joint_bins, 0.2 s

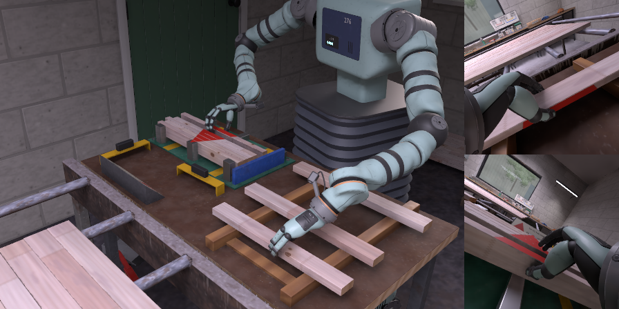R joints 30 56 -68 116 -24 -53 128, 450 -137 65, 49 37 -79, 83 6 55, 48, tips 12 9 104, 17 70 105, 3 69 105. L joints 26 49 -12 62 84 -46 20, 574 456 41, 17 -39 -90, -96 -29 -6, 36, tips 13 -16 104, 17 -64 105, 3 -64 105. Torso joints 282. Base. Camera 1069 1177 705, -41 -80 -45, -89 45 1

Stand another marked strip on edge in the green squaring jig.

133 122 129 121 132 130 125 152 128 128 128 128 128 128 128 128 128 128 128 128 128 128 128 128 65 128 128 128 128 128 128 128 128 128 128 128 128 128
